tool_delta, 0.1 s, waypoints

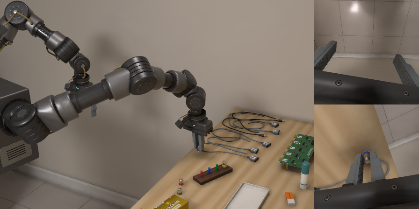R 135 847 1552, 6 100 6, -74 0 68, 14. L -332 762 1745, 0 100 0, -74 0 67, 110. Camera 884, -1 39 92, 100 3 0

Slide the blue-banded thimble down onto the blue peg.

R502493460499500500493 L500500500500500500500
